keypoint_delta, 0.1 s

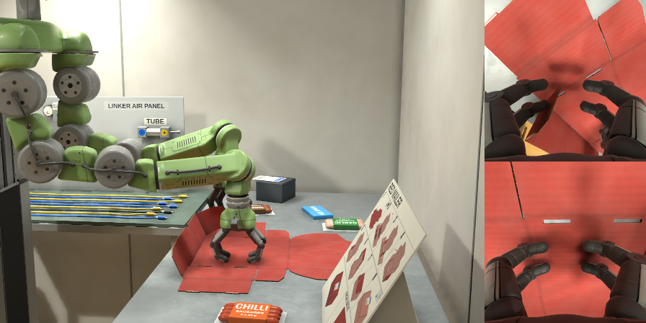R -12 530 1502, 1 100 0, -100 1 9, 47, tips 18 -31 131, 18 32 130, -18 32 130, -18 -31 130. L -38 480 1738, 5 99 -11, 75 -11 -66, 47, tips 18 31 130, 18 -31 130, -18 -33 131, -18 31 131. Base. Camera 531, 0 17 98, 100 1 0

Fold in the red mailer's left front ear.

R497522499503501500494500500t501499502i500501505m500503504r500497501 L503497473485499488506501496i500500500m500503499r500500500 B500500500
